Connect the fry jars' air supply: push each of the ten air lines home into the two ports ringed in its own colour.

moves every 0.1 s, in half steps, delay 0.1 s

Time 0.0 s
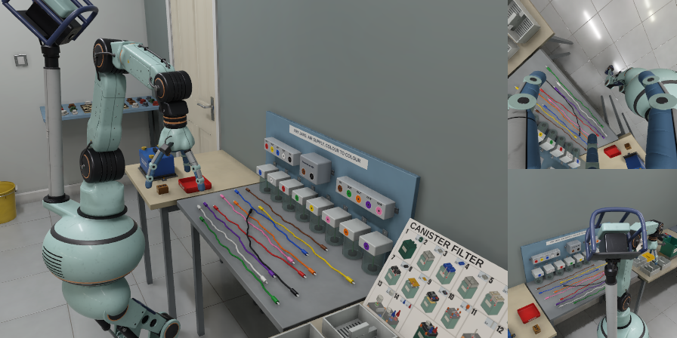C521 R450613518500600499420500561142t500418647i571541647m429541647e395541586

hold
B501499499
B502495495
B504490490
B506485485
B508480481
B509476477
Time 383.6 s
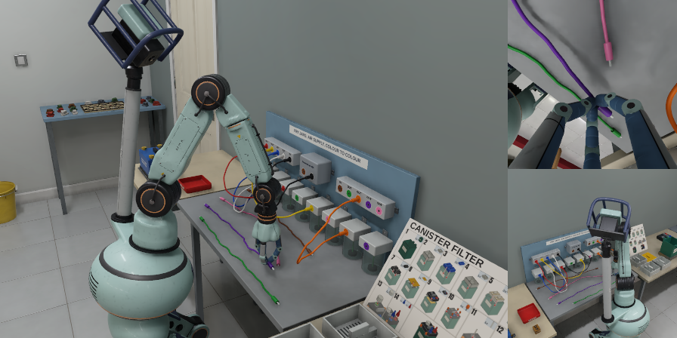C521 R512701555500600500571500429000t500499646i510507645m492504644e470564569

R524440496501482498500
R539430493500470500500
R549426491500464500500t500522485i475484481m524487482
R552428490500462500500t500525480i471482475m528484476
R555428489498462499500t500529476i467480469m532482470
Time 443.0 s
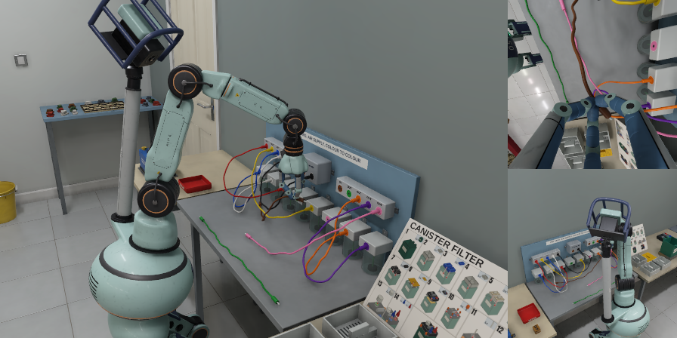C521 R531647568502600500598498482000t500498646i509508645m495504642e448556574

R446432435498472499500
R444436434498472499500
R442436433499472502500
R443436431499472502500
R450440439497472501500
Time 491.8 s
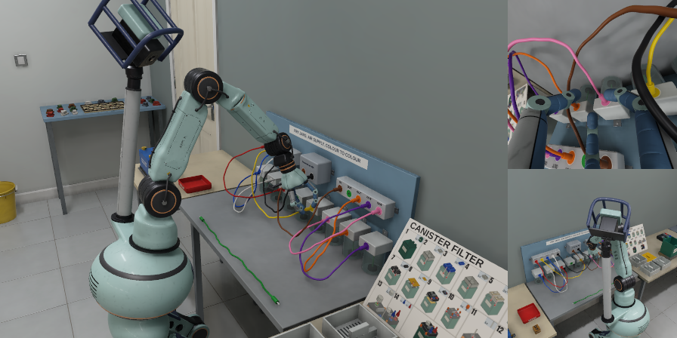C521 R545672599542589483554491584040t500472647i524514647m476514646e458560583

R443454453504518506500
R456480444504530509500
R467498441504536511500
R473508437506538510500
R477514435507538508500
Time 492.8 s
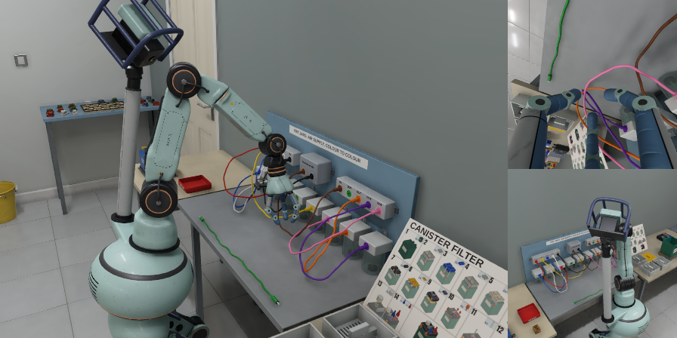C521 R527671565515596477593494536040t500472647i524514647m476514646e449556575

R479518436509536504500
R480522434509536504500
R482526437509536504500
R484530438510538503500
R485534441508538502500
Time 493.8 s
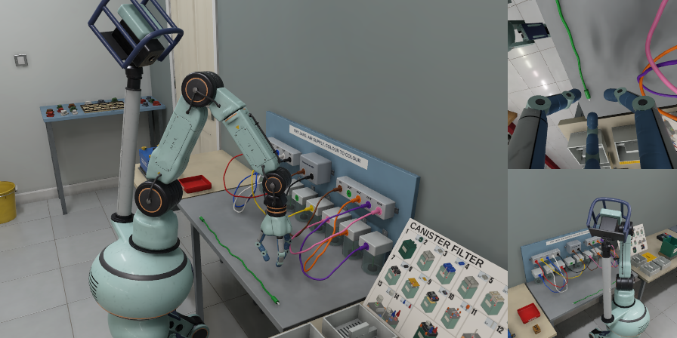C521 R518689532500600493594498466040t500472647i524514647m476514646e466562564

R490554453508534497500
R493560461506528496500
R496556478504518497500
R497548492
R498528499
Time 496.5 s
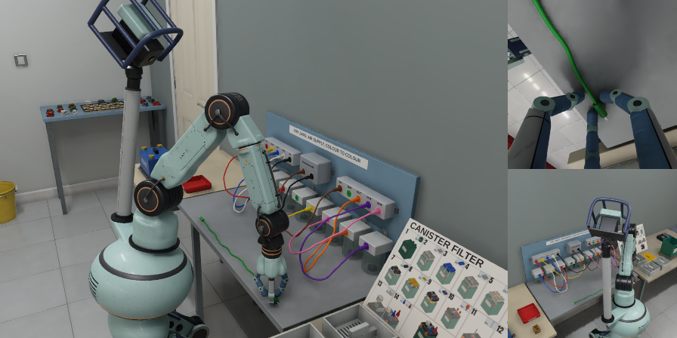C521 R515713524500600500585500448028t500478647i519511647m481511647e482574551

hold
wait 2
Rt500505500i496498500m504498500
R499502502502500501500
Rt500505500i496497500m504498500
Rt500505500i496497500m504497500
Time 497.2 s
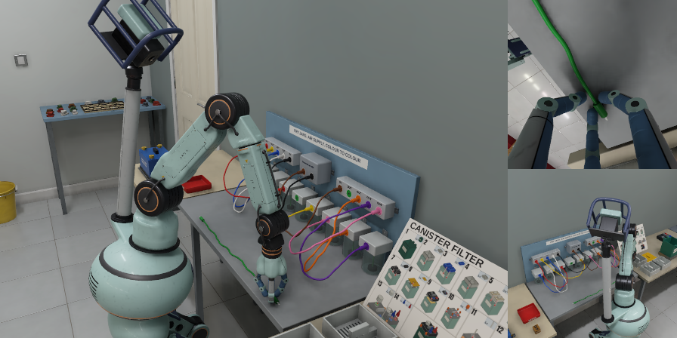C521 R515713524500600500585500448020t500483647i515509647m484509646e482574551

Rt500505500i496497500m504498500
Rt500505500i496498500m504498500
Rt500505500i499500500m500501500
Rt500505500m500501500
Rt500506500
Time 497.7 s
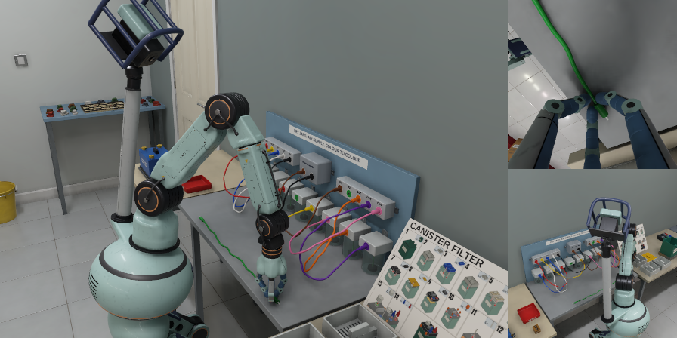C521 R514713524500600501585500448011t500490647i513508647m486508647e482574551

Rt500506500
Rt500506500
Rt500507499
Rt500510495i489492494m511493495
Rt500525482i469480476m531482477
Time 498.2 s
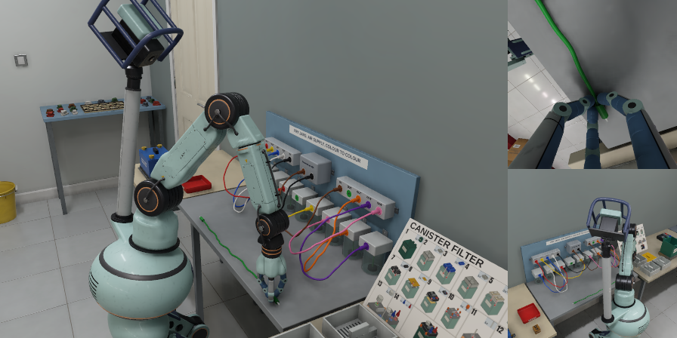C521 R514713524500600501585501448006t500497647i513510647m488507646e482574551

Rt500536467i457473453m542476456
Rt500538462i456471445m540478451
Rt500535467i459473453m536480460
Rt500531474i463475462m532482469
Ri463475463m531482470
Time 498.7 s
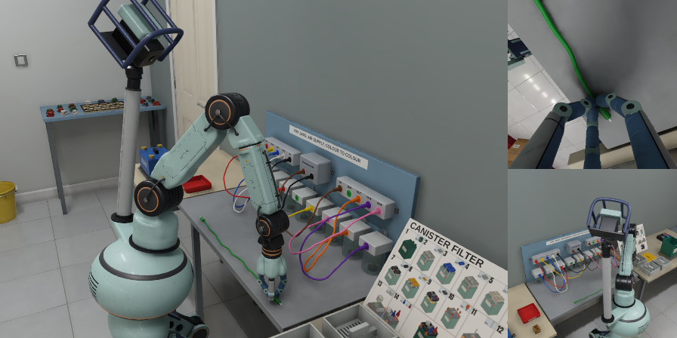C521 R515713524500600501585500448000t500498646i510509646m494504642e483574551

R500500500t500531473i462475461m532482468
R500488500t500532472i462475460m532481467
R500474500t500533471i461474458m533481466
R500462500t500533470i461474457m534481465
R500456500t500534470i460474456m534480464
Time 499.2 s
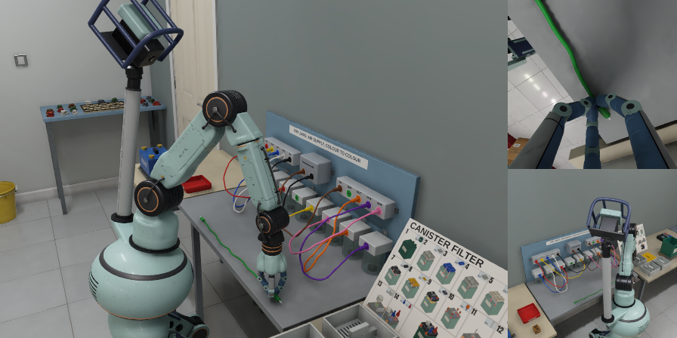C521 R515708524500600500585500448000t500498646i510509646m494503642e479571553

R499462497t500534469i460473455m535480463
R501474498t500535467i459473453m535480461
R500486500i459473452m536480460
R500496500t500536466i458473451m536479459
Rt500536465i458472449m537479458
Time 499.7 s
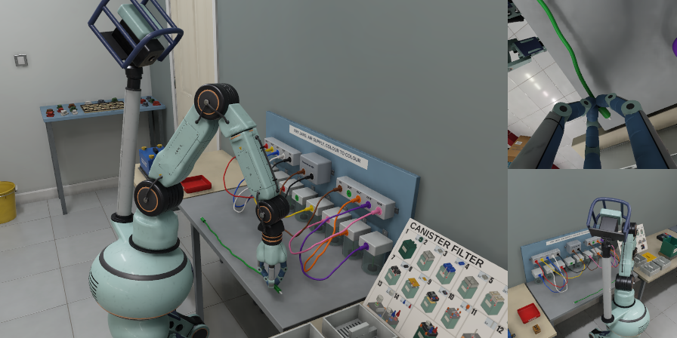C521 R514702524500600500585500448000t500498646i510509646m494503642e475568555

Rt500537464i458472448m537479456
Rt500537463i457472447m537478455
hold
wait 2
R503478504500496500500
R507454508500490500500
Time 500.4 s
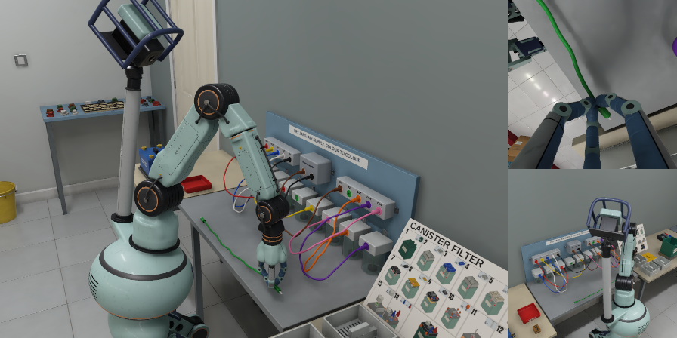C521 R514701524500600501586501448000t500498646i510509646m494503642e474567556

R517438520498478499500
R527430531499468497500
R532426539501462498500
R536428540500462500500
R537430543500462500500
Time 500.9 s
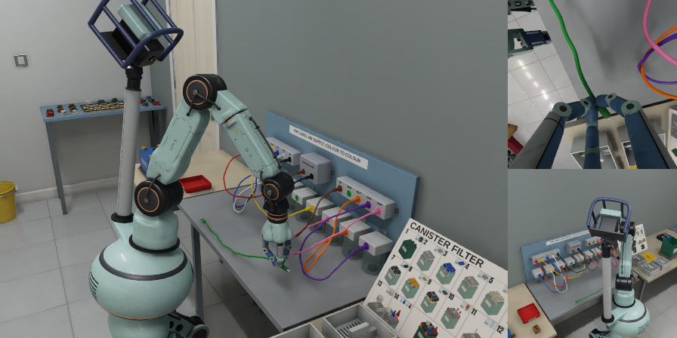C521 R521683531501600500596499473000t500498646i510509646m494503642e463561564

R535434542501462498500
R537436543501462498500
R543438548501462498500
R546446552498462499500
R546450555498462499500
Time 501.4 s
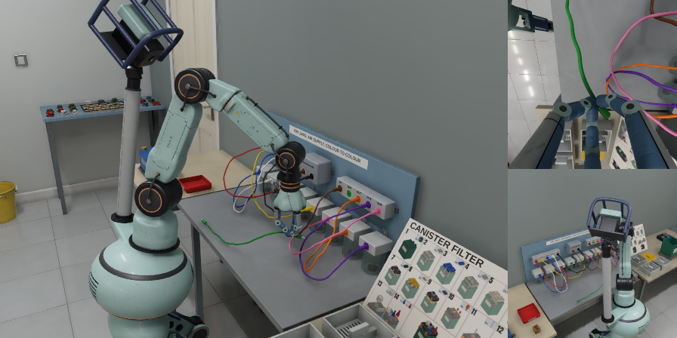C521 R530666542502600500600498505000t500498646i510509646m494503642e459559568

R551454559501462498500
R551462559503462499500
R554466563501460498500
R555472564501462498500
R555478564501464498500
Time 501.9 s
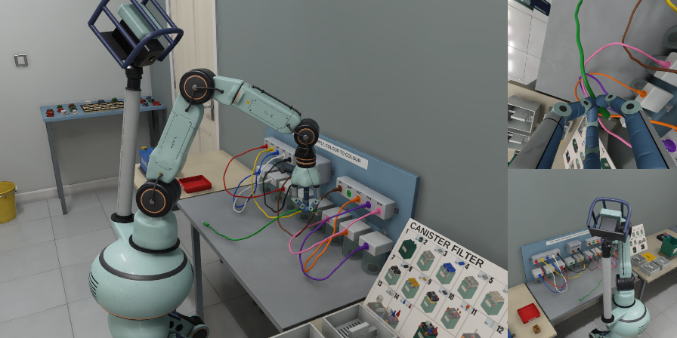C521 R544654559503600500591497541000t500498646i510509646m494503642e461560571

R559484565502462496500
R559494565504462497500
R560502564503462499500
R561520557501464498500
R557534547502468496500
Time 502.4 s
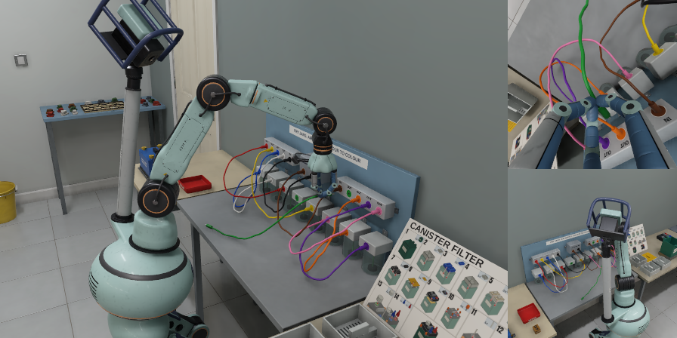C521 R562651579504600502569496573000t500498646i510509646m494503642e476568576

R548532533501480498500
R537522521
R521512508501500498500
hold
hold
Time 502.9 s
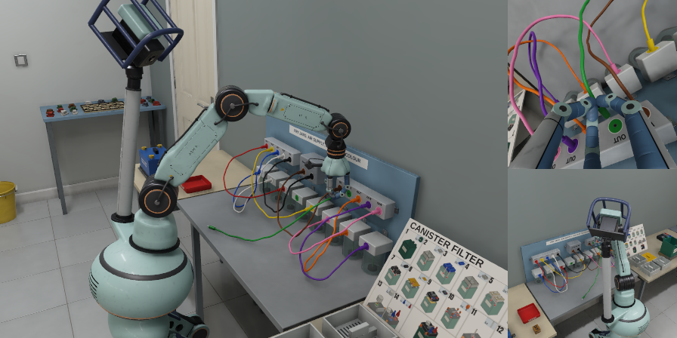C521 R572658585504600503559495580000t500498646i510509646m494503642e484574577

hold
hold
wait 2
R502498501
R505498503499498502500
R508498506
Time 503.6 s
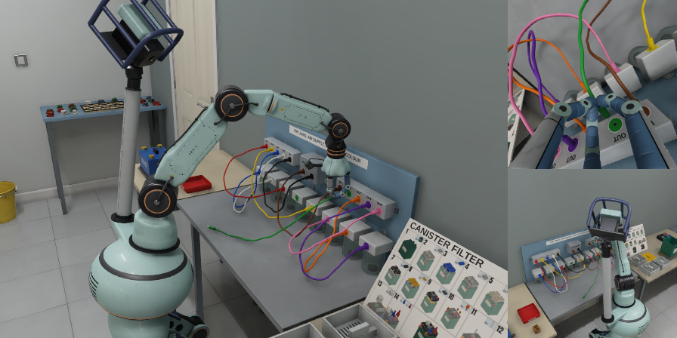C521 R572657585504600503559495581000t500498646i510509646m494503642e485575577

R510498507497496501500
R511496505497496501500
R509496504499496502500
R509500504
R509504504
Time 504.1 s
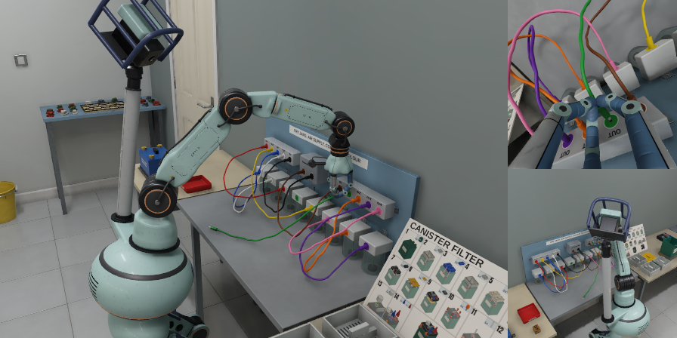C521 R574657587503600502557497582000t500498646i509509646m494503642e487577578

R508504502
R508504502
R506504501
R505502503t500538463
R507498504m537479456
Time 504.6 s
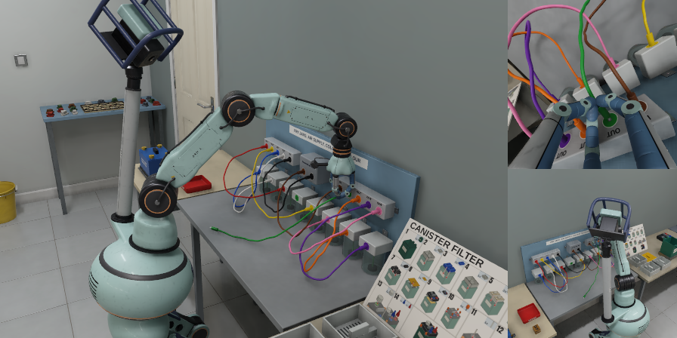C521 R576658587503600502557497582000t500498646i510509646m494503642e489579578

R506498505
R508500506
R511500505502500496500
R514500507
R513500509
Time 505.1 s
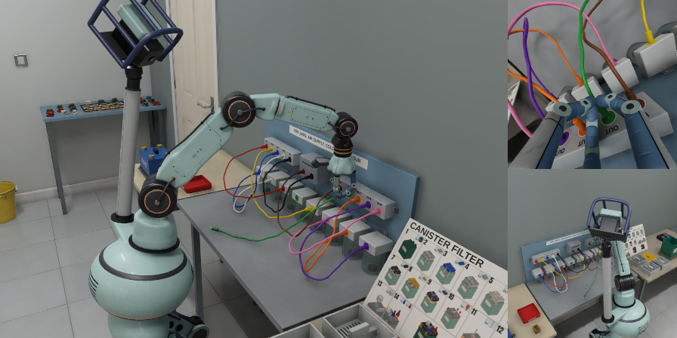C521 R577657588504600502557496582000t500497646i510508646m494502642e490580579

R515502510
R500502500
hold
hold
hold
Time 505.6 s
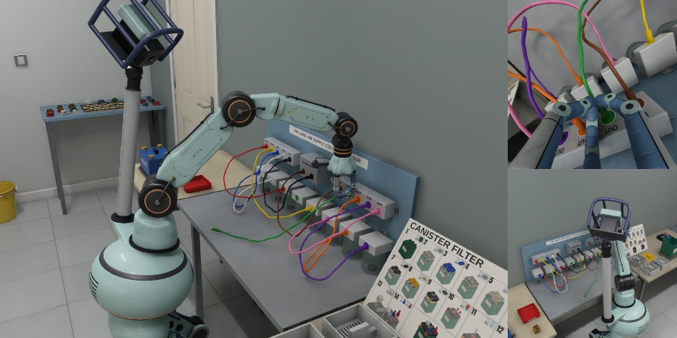C521 R577658588504600502557496582000t500497646i509508646m495502642e489579579

R504500502
hold
hold
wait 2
R507500504498500499500
R511500505
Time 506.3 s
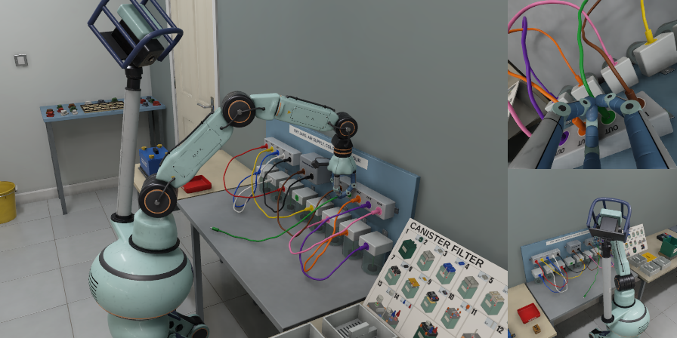C521 R577658588504600502557496582000t500497646i509508646m495502642e489579579

R512500508
R515500510
R519502512
R521502513i457474446
R524502514i459476448
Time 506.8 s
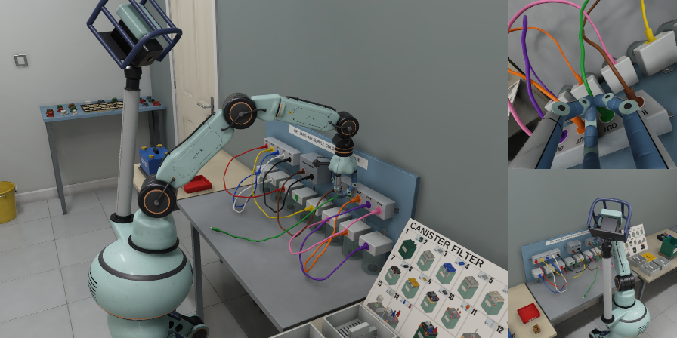C521 R578657589504600501557497582000t500495647i508505645m494500642e491581579

R526502515
R505502503500500500500
R504504502
R505504503500500500500t500541462
hold
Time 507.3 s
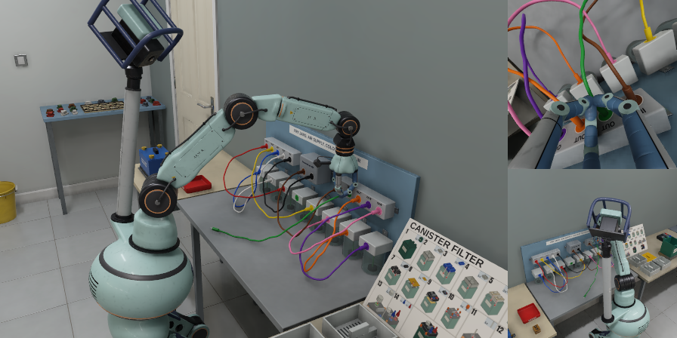C521 R579657589504600501557497582000t500495647i508505645m495500642e491581579

R507502504
hold
hold
R502502501499500497500t500536469i463479457m533484465
R495502497t500513488i481489483m514494488
R489502495t500486499i507504499m489509503
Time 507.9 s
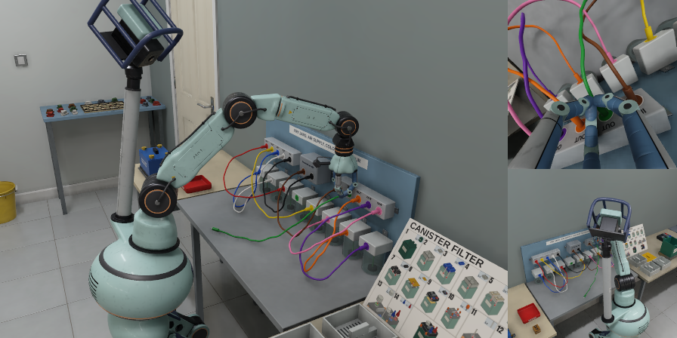C521 R578657589505600501556496583000t500495646i508505645m494501642e490580579

R482500491t500477501i516509502m481513505
R478494487t500474502i518509502m481513506
R477488488t500486501i513507502m487509503
R479480489t500497500i505502501m495503501
R476468490t500502500m499501500
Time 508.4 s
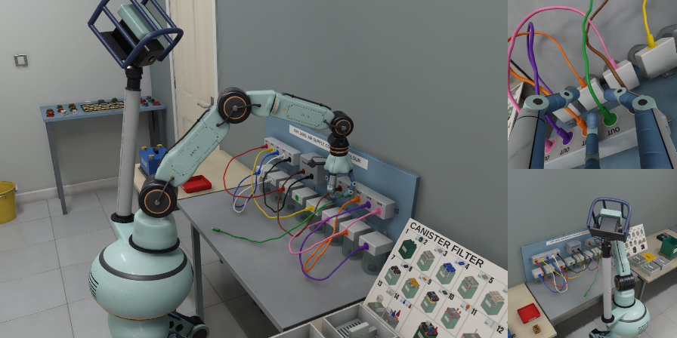C521 R573655586505600501556496582042t500470646i525515647m475514647e485575578

R462460495500492500500i499499500
R442464504502478501500
R430478514501468503500
R428494522499464502500
R430506528499462502500
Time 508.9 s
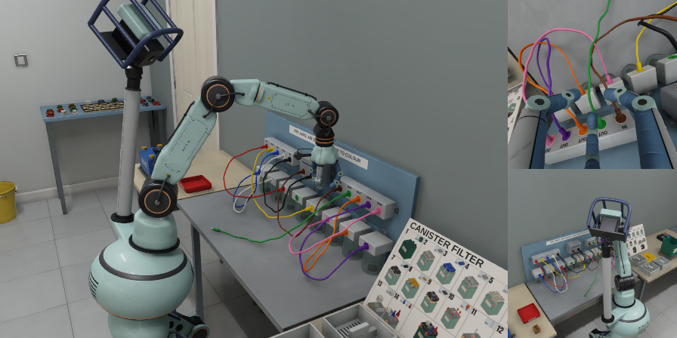C521 R558648588505600502537496593040t500472647i525514647m475514647e470565578

R430512532499462502500
R430514532499462502500
R430514532500462500500
R428514531500462500500
R431512530499462502500
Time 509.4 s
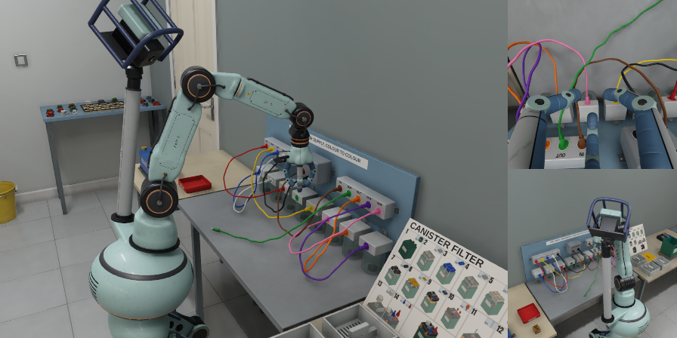C521 R538652597504600503502497600040t500472647i524514647m475514647e456559578

R431514530499462502500
R431516530499462502500
R431520530499462502500
R434524529501462503500
R436530529501462503500
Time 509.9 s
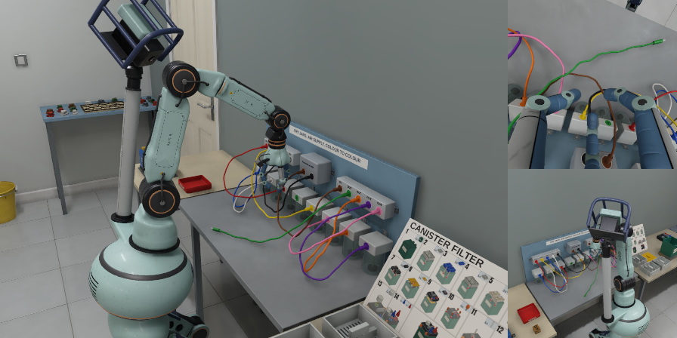C521 R521656604502600503469498595040t500472647i524514647m475514647e446556577

R436534529500462500500
R437538527500462500500
R442540527500462500500
R442544527499462502500
R442544527499462502500
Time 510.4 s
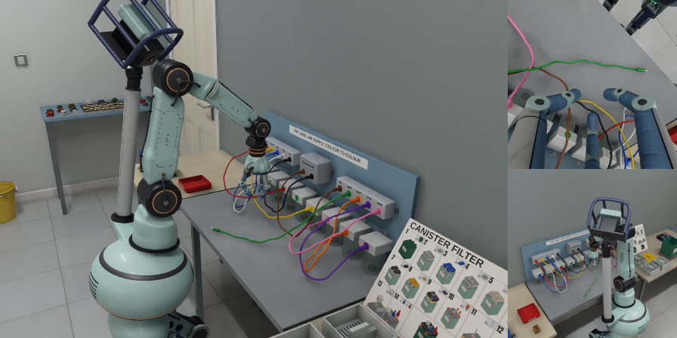C521 R502668612501600502434499575040t500472647i524514647m475514647e441555575

R440546526500462500500
R443544525500462500500
R445544524500462500500
R443548525500462500500
R443548525502462501500
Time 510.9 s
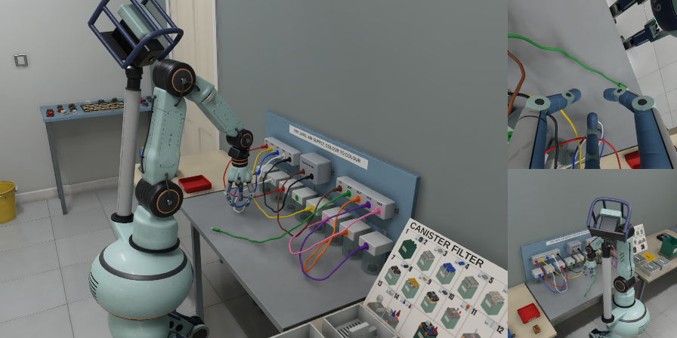C521 R486680619500600501412500547040t500472647i524514647m475514647e442555577

R443548525502462501500
R448548523500462500500
R448550523500462500500
R453556521500466500500
R462564517500470500500
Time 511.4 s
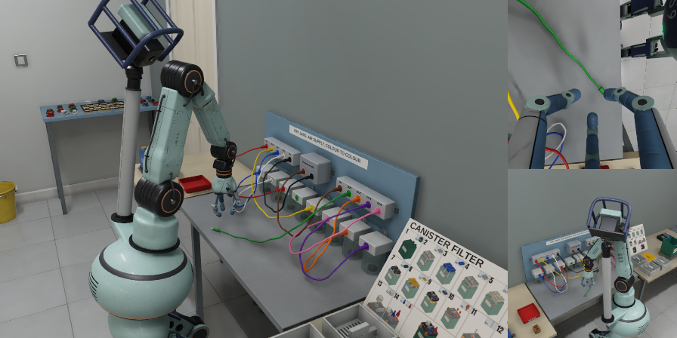C521 R472694626500600501401500513040t500472647i524514647m475514647e448558586

R474564512500478500500
R488552505
R497532501
R501512498
R501502498
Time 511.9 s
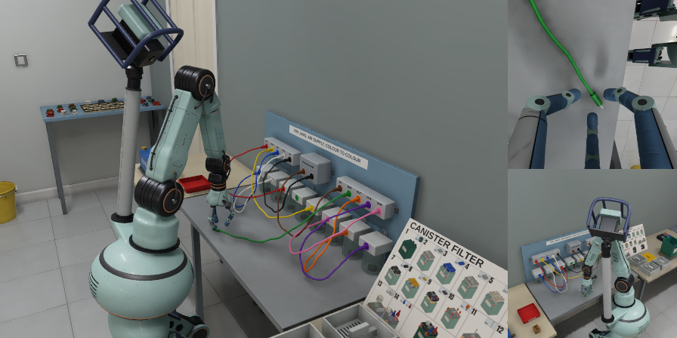C521 R468706627500600501400500503040t500472647i524514647m475514647e454563597

hold
R500500500
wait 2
Rt500505500i495498500m504497500
R503504504499498502500
R504508504497498501500t500505500i496498500m504497500
R504510504496498500500t500505498i493496497m507496497
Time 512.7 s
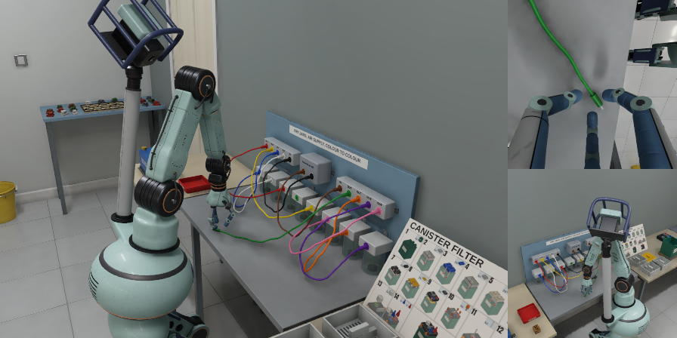C521 R469707628499600500400499503032t500476646i521512647m478512647e455564598

R504510504497496501500t500501500i499499500m501500500
R503510504497496501500t500506498i492495497m508496497
R503510504497498501500t500513495i484491492m516491492
R501510503t500498501i502501501m498501501
R500512500499498502500
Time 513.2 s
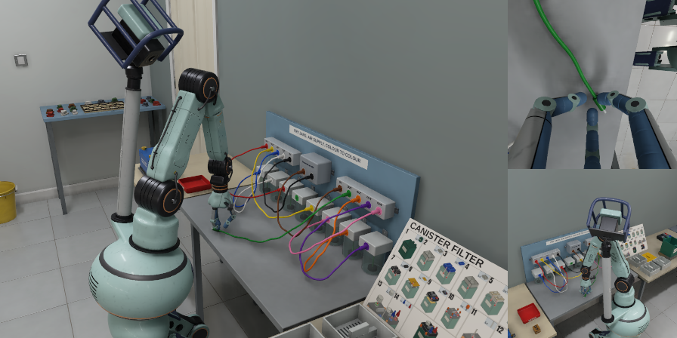C521 R470710629498600498400498500006t500487643i508505642m491505641e457566601

R500512500
R500512500i505503502
R500510500m499501501
R501510498
R500512500
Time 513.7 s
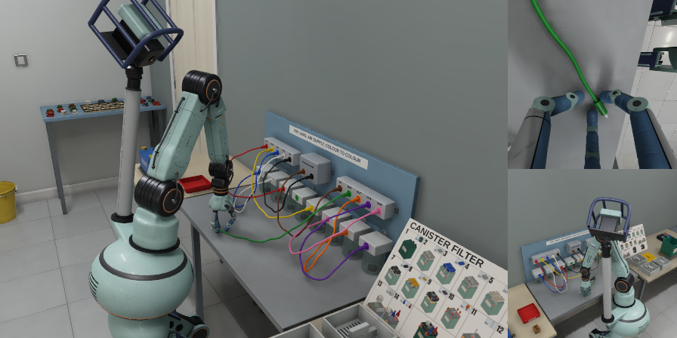C521 R469713629498600497400498499028t500478647i519511647m481511647e459568604

R500500500
hold
hold
hold
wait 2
R500502500498502499500t500502500i498499500m502498500
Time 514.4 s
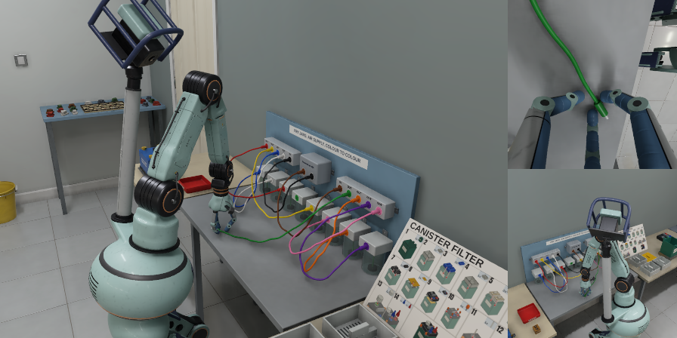C521 R470713629498600497400498499028t500478646i519511647m481511647e459568604

Rt500505500i495497500m504497500
Rm504497500
Rt500505500i495497500m504497500
Rt500505500i495497500m504498500
Rt500505500i495497500m504498500
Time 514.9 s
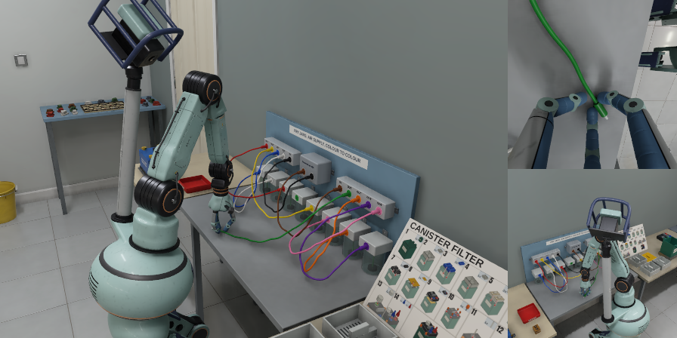C521 R470713629498600497400498500016t500484646i514508647m485508647e459568604

Rt500505500i500500499m505498500
Rt500505500m505498500
R501504498t500505500i500501499m506497499
Rt500505500m506497499
Rt500505500m505498500
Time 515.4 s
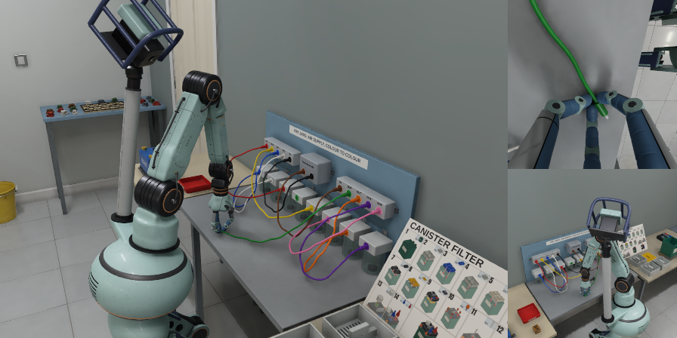C521 R470713629498600497400498500008t500492647i515508647m490505647e459568604

Rt500505500m505498500
Rt500505500m506498500
Rt500506499m506497499
Rm507497499
Rm508496498
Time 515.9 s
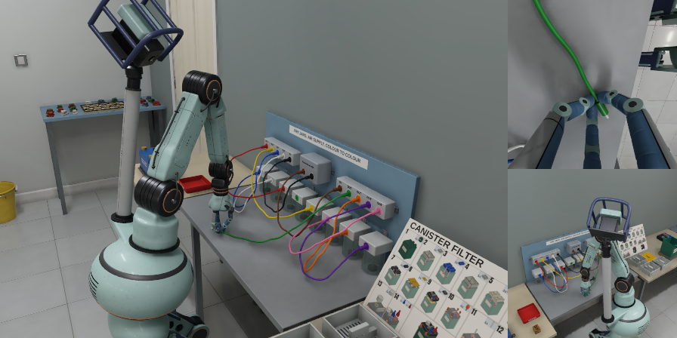C521 R470712629498600497400498500005t500496648i515508647m492504648e459568604

R499506497
Rt500520488i478488486m524486482
Rt500534473i461478466m540478459
R499504497t500542458i455475447m546473436
R499492497t500541459i457475449m546474437
